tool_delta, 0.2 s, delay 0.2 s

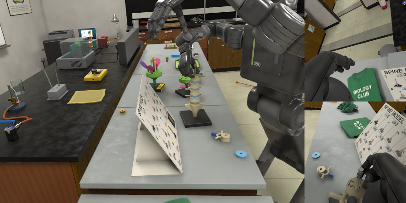R 192 397 1164, 43 87 -25, -51 0 -86, 22, tips 16 20 107, 17 72 108, 6 43 74, -10 40 66, -21 39 59. L 44 116 781, 0 100 0, 91 0 42, 96, tips 15 12 123, 21 -106 124, 4 -106 125, -13 -107 122, -28 -104 102. Base. Camera 638, -3 40 91, 100 7 0

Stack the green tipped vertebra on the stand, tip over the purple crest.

R500500500504500492484t501510497i502490497m500500494r500500495l501500496 L500500500500500500500 B500500500
